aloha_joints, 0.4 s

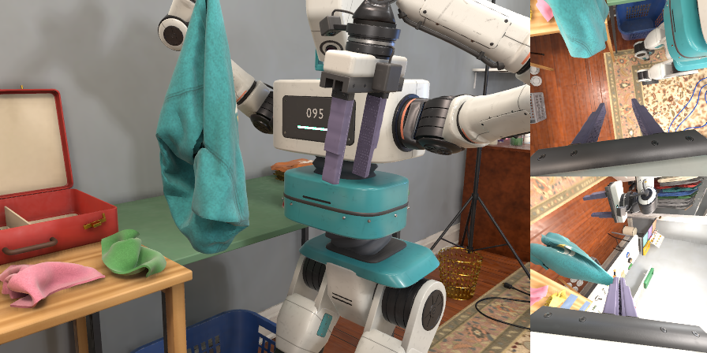R joints 133 24 -57 90 -85 91 -55, 404 7 605, 67 52 -53, 33 43 84, 2. L joints 115 62 -79 109 -60 108 -33, 369 255 292, 0 -17 -99, -100 -1 0, 61. Torso joints 311. Base. Camera 904 659 421, -66 -72 -20, -73 68 0
[2.000, 1.079, -1.375, 1.909, -1.051, 1.883, -0.570, 0.47, 2.328, 0.412, -0.999, 1.571, -1.478, 1.589, -0.952, 0.01, 0.311, 0.000, 0.000, 0.000]

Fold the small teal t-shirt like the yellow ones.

[2.001, 1.079, -1.374, 1.911, -1.051, 1.882, -0.569, 0.47, 2.328, 0.413, -0.999, 1.573, -1.479, 1.589, -0.952, 0.00, 0.311, 0.001, 0.000, -0.036]
